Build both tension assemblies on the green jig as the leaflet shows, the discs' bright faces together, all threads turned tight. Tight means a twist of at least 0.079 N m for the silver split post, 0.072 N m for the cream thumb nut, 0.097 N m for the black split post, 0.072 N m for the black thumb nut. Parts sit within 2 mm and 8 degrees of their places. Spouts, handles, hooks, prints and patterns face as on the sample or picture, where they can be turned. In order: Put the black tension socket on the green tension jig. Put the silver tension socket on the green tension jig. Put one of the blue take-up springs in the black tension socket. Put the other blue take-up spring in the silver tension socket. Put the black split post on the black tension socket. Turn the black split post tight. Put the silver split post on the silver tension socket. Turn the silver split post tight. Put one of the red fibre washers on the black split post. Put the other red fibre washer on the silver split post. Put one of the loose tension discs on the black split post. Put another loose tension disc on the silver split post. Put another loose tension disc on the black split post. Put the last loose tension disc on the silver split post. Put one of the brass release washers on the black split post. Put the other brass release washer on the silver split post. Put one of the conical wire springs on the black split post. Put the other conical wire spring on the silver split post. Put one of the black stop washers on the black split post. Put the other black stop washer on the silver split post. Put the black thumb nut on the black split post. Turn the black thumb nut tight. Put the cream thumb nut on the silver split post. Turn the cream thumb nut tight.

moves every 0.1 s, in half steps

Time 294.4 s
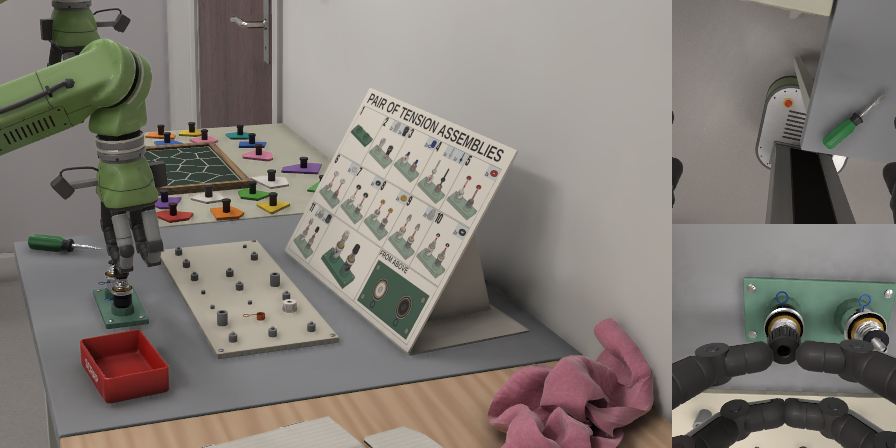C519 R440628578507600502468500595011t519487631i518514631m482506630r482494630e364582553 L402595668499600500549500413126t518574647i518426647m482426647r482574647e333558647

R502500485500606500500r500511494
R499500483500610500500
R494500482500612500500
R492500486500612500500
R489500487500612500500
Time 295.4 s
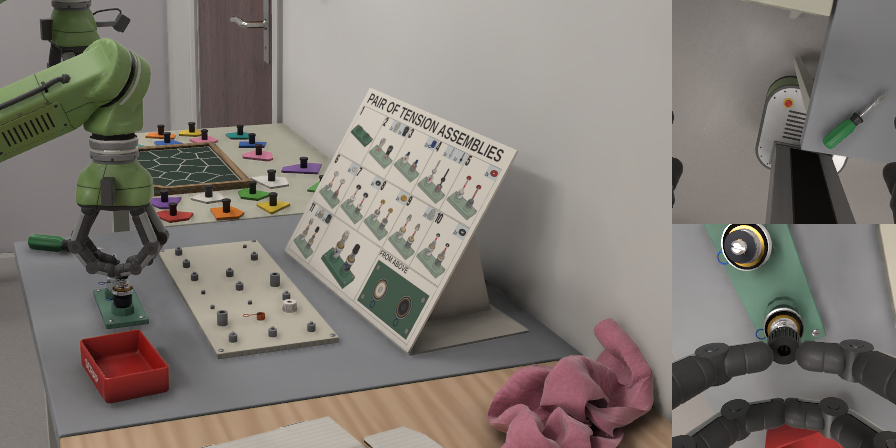C519 R435628572499600493600500490011t519487631i518514631m482506631r482494631e365585553 L402595669500600500549500413126t518574647i518426647m482426647r482574647e333558647

R486500501499592502500
R489500503499568502500
R493500503498544499500
R497500501498522499500
hold
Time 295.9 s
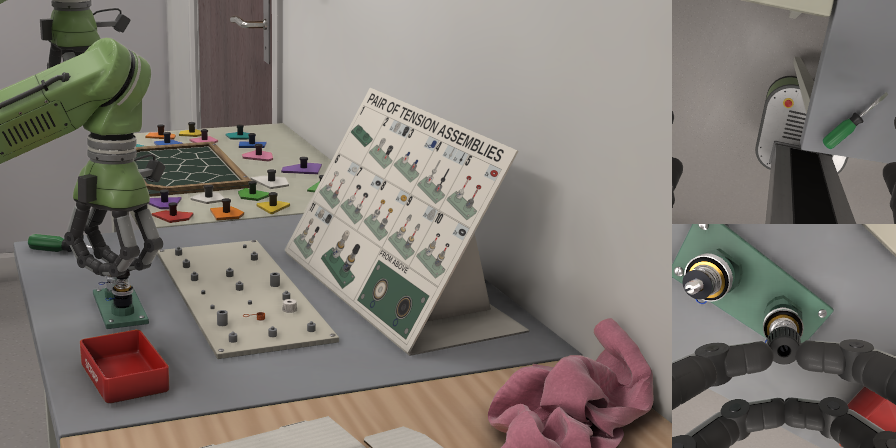C519 R433628573496600494585500447011t519487631i518514631m482506631r482494631e365585554 L402595669500600500549500413126t518574647i518426647m482426647r482574647e333558647

hold
R498502499500498500500t500505497i500491494m500492495r500508495
R498502499500494500500t500502499i500497498m500497498r500503498
R501500498500484500500t500499500i500501500m500501500r500499500
R504500498500470500500t500498500
R507500497500444500500t500497500i500502500m500502500r500498500
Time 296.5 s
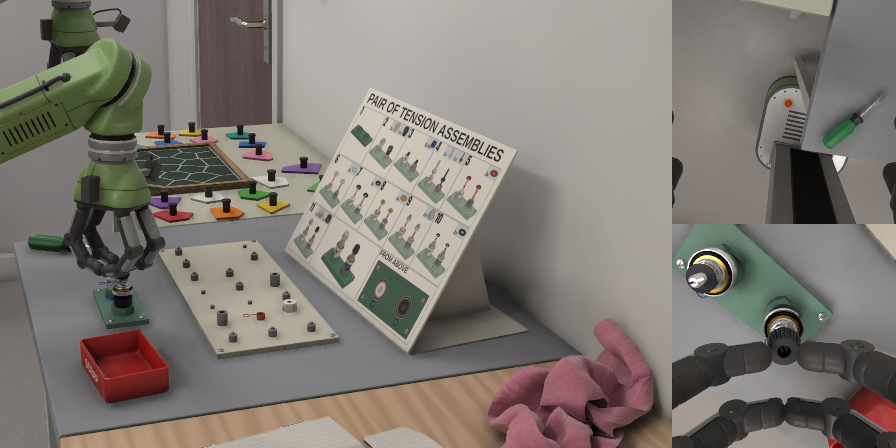C519 R434628573496600493590500457012t519486631i518515631m482507631r482493631e365585554 L402595669500600500549500413126t518574647i518426647m482426647r482574647e333558647

R509500496500418500500t500497500i500503500m500502499r500498499
R513498498501400498500t500495500i500506500m500507500r500493500
R513498501501392498500t500497500m500510500r500490500
R514498504500390500500t500499500i500502500
R512500507500388500500i500498500
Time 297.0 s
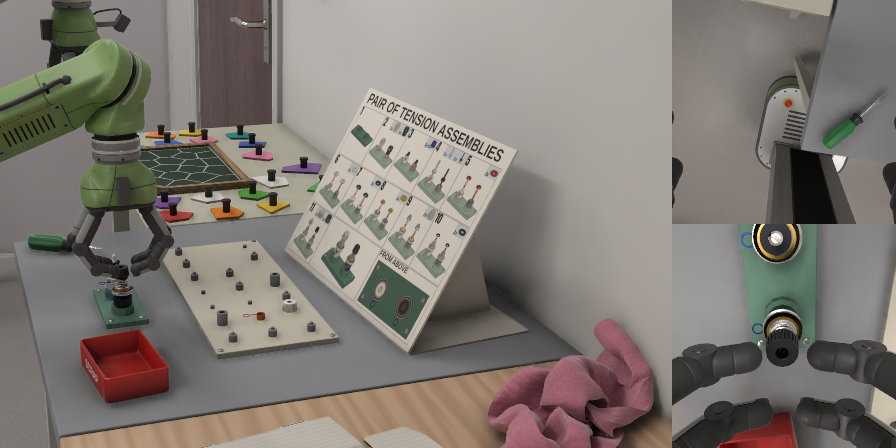C519 R438628573503600493591500542023t519481631i518520631m482516631r482484631e365584553 L402595669499600500549500413126t518574647i518426647m482426647r482574647e333558647

R512500512500388500500
R509500512500388500500
R506498513500390500500
R502498515500390500500
R500498516501388498500
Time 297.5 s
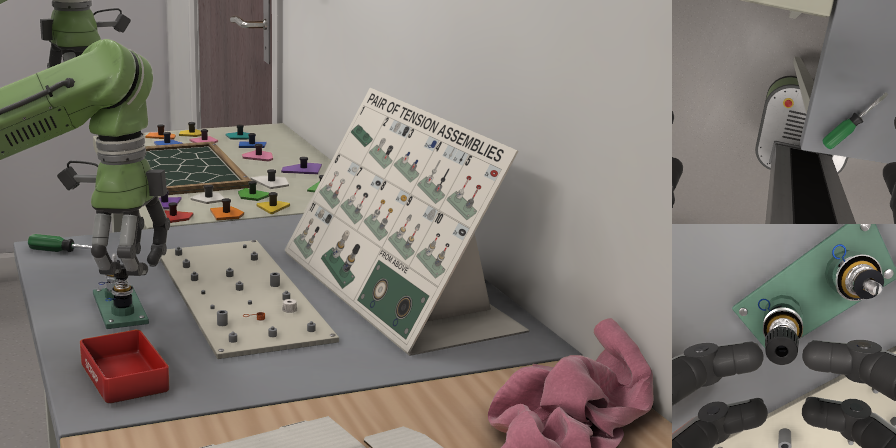C519 R440628576507600498523501597020t519482631i518518631m482518631r482482631e365583553 L402595669499600500549500413126t518574647i518426647m482426647r482574647e333558647

R495498516503388499500
R492498514502388501500
R490500513500388500500
R487500511500388500500
R485498509501388498500
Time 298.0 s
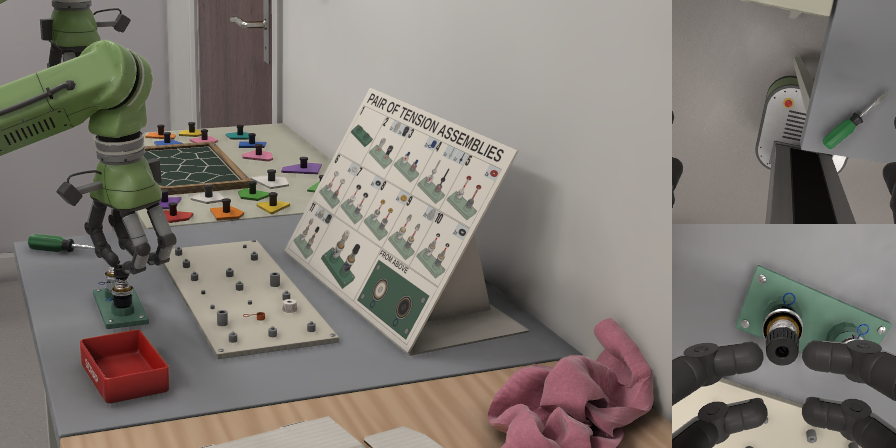C519 R438628580504600505423500564020t519482631i518518631m482518631r482482631e364581553 L402595669499600500549500413126t518574647i518426647m482426647r482574647e333558647

R482498506501388498500
R482498503501390498500
R481500500500390500500
R483500497500388500500
R484498492500388500500
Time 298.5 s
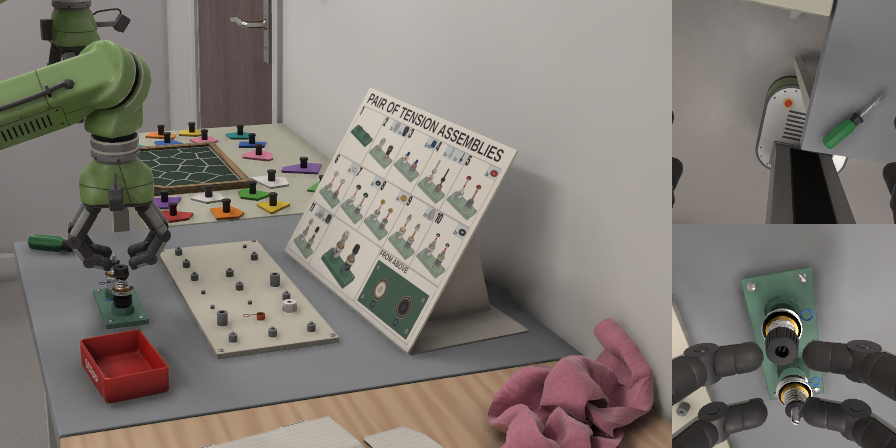C519 R434628581497600507405500469020t519482631i518518631m482518631r482482631e363578553 L402595669499600500549500413126t518574647i518426647m482426647r482574647e333558647

R485498491500388500500
R487498487500388500500
R488500485500390500500
R492500486501396498500
R494500487501406498500
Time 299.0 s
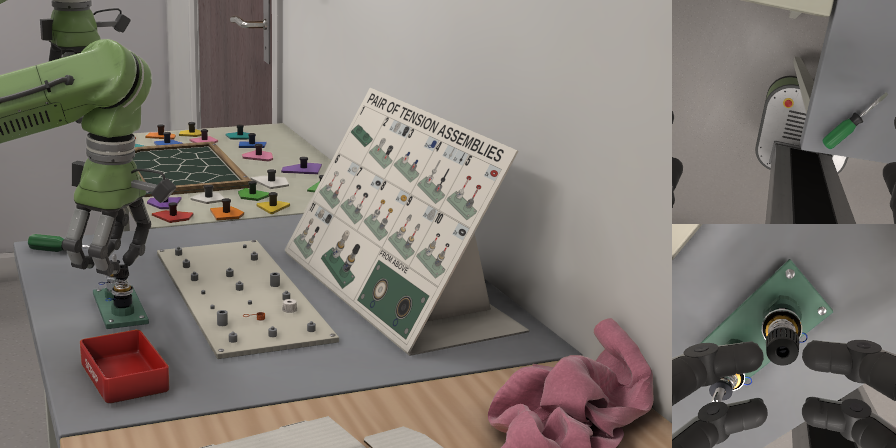C519 R431628578493600502474500403020t519482631i518518631m482518631r482482631e363574553 L402595669499600500549500413126t518574647i518426647m482426647r482574647e333558647

R497498489500430500500
R498498492500454500500
R500498496500478500500
hold
R498500499500500500500
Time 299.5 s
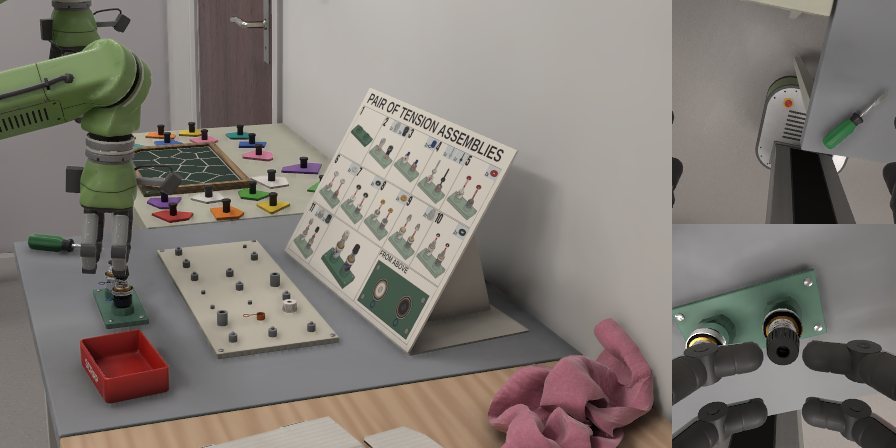C519 R431628576493600499511500401020t519482631i518518631m482518631r482482631e363572553 L402595669499600500549500413126t518574647i518426647m482426647r482574647e333558647

hold
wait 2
Rt500506500i500495500m500495500r500505500
R499498502500502500500
Rt500505500i500495500m500495500r500505500
R497500501500502500500t500501500i500495500m500495500r500505500
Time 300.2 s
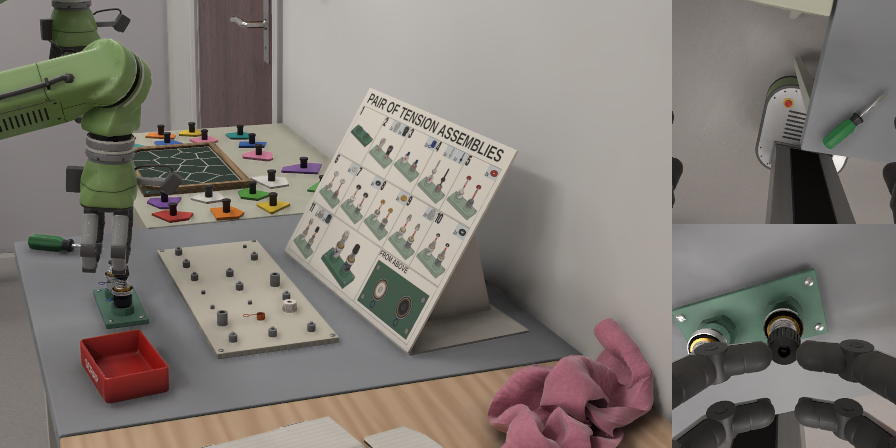C519 R431628576493600499510500401012t519486631i518515631m482513631r482487631e363573553 L402595669500600500549500413126t518574647i518426647m482426647r482574647e333558647

R498500499500504500500t500498500i500499500m500495500r500505500
R497500501500506500500i500500499m500495500r500505500
R499500502500506500500t500499499m500495499r500505499
R499500502500510500500m500495500r500505500
R499500502500518500500t500504498i500495498m500497498r500503498
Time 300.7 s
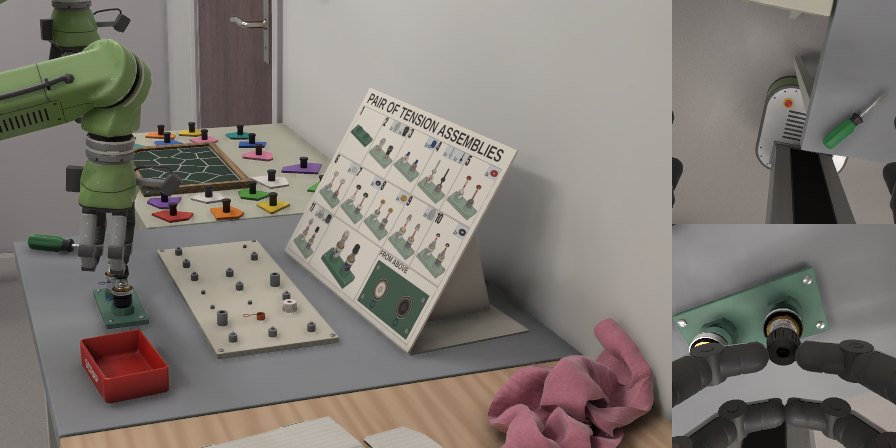C519 R431628577492600500503500400013t519485630i518514630m482507631r482493631e363573553 L402595669500600500549500413126t518574647i518426647m482426647r482574647e333558647

R498498503500530500500t500506498i500491497m500495496r500505496
R500498507500556500500t500506498i500491497m500494496r500506496
R502500513500580500500t500507497i500490495m500493496r500507496
R503500514500598500500i500489494m500493496r500507496
R506500513500606500500t500508496i500488494m500492496r500508496
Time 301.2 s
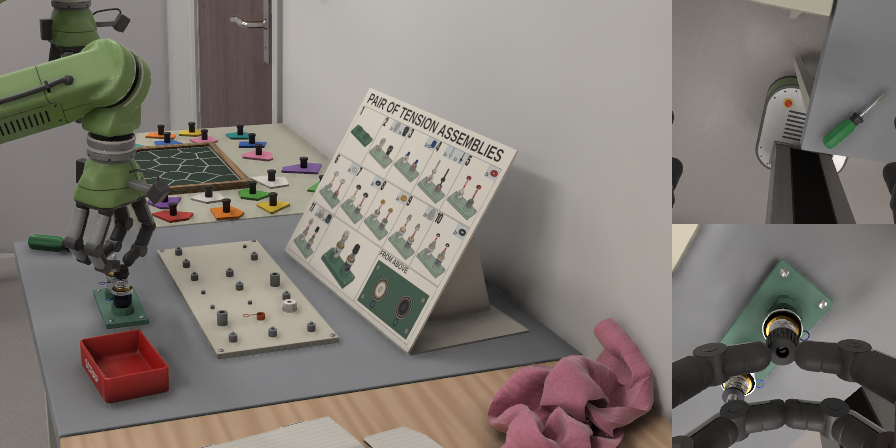C519 R432628579494600504442500418011t519486631i518513631m482506630r482494629e363575553 L402595668500600500549500413126t518574647i518426647m482426647r482574647e333558647

R510500511500610500500i500487493m500491495r500509495
R513500510500610500500
R512500507500610500500
R514500504500612500500
R514502499500612500500
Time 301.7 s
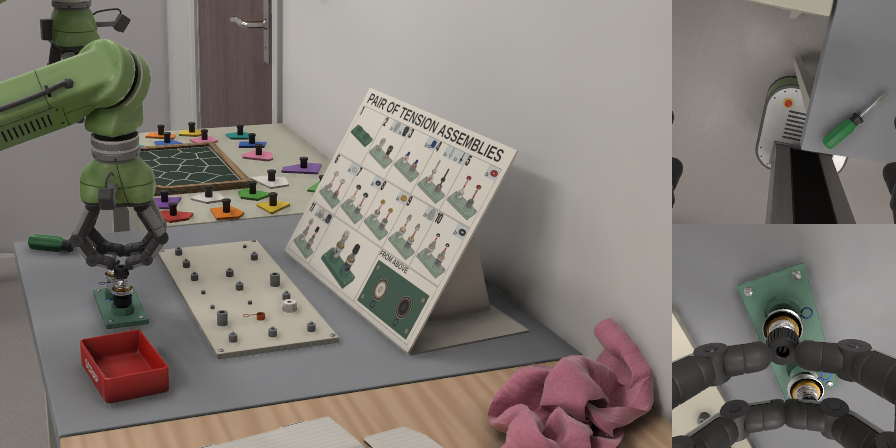C519 R436628581500600507400500505011t519486631i518514631m482506630r482494630e364580553 L402595668500600500549500413126t518574647i518426647m482426647r482574647e333558647

R515502498500610500500
R513502494500610500500
R512502491500612500500
R512502488500612500500
R508502486500612500500
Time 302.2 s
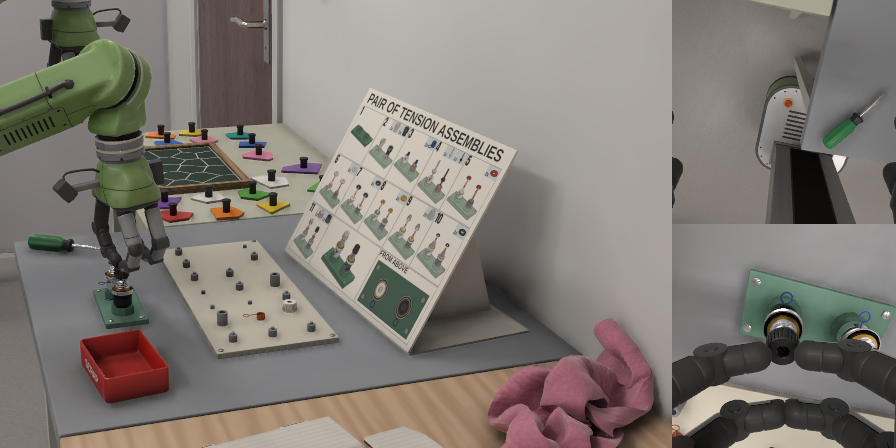C519 R440628579506600503450500587011t519486631i518514631m482506630r482494630e364582553 L402595668500600500549500413126t518574647i518426647m482426647r482574647e333558647

R505502484500612500500
R500502484500610500500
R499502483500610500500
R496502483500612500500
R493502484500612500500
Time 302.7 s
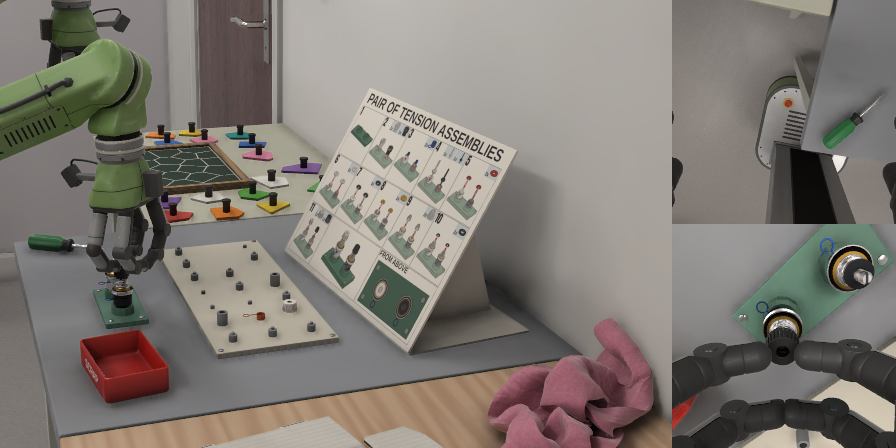C519 R440628575507600497537500593011t519486631i518514631m482506630r482494630e365584553 L402595668500600500549500413126t518574647i518426647m482426647r482574647e333558647

R489502487500610500500
R487502487500610500500
R485502491500612500500
R483502494500612500500
R482502496499610502500
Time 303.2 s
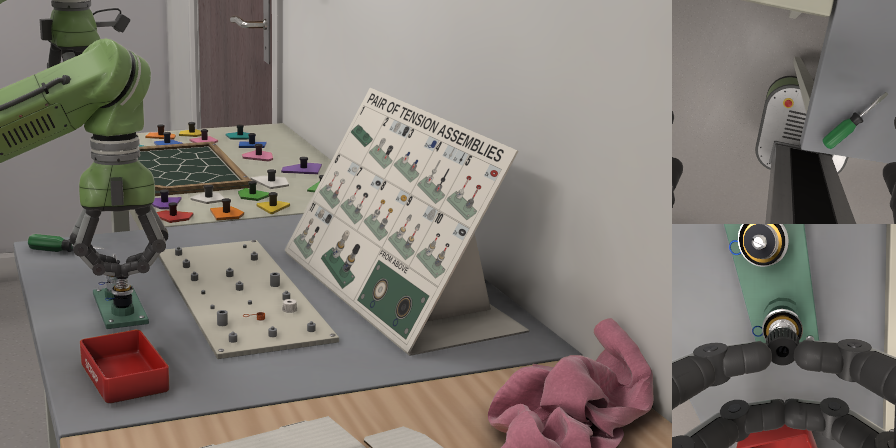C519 R436628572501600493600500510011t519486631i518514631m482506630r482494630e365585553 L402595668500600500549500413126t518574647i518426647m482426647r482574647e333558647

R482502498499604502500
R486502501499594502500
R489502503498570499500
R492502502498544499500
R494502501500522500500
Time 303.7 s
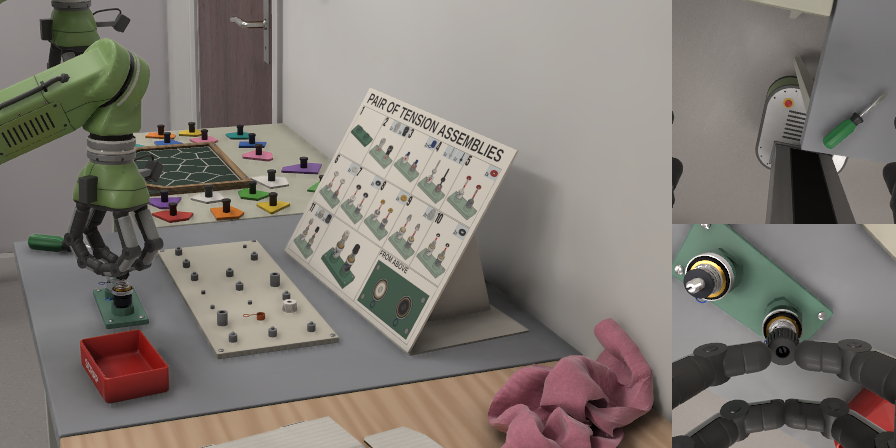C519 R433628573497600494586500448011t519486631i518514631m482506630r482494630e365586553 L402595669500600500549500413126t518574647i518426647m482426647r482574647e333558647

hold
hold
R498500499500500500500
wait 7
Rm500492495r500507495
R498500499500498500500t500504498i500494497m500497498r500503498
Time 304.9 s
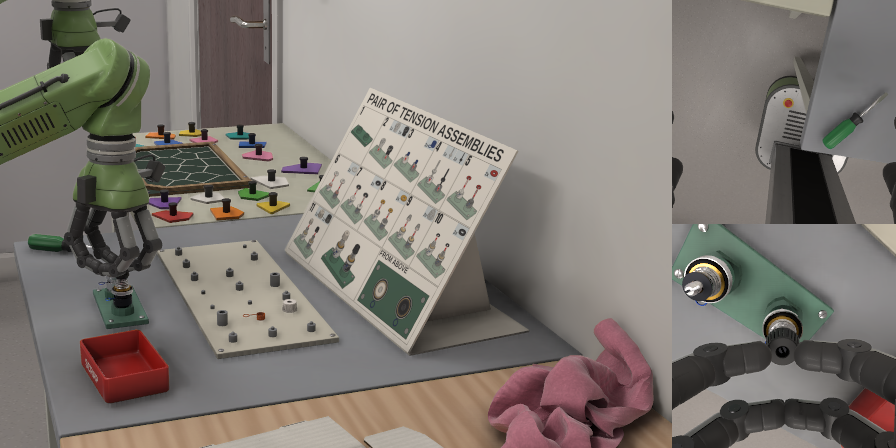C519 R433628573496600494585500447011t519486631i518513631m482506630r482494630e365586553 L402595669500600500549500413126t518574647i518426647m482426647r482574647e333558647

R498500499499492502500t500499500i500500501m500501500r500499500
R501502498499482502500i500501500m500503500r500498500
R504502498500470500500t500498500i500502500m500503500r500497500
R507500497500444500500t500497500i500503500m500503500r500497500
R509500496500420500500t500496500i500504500m500504500r500496500
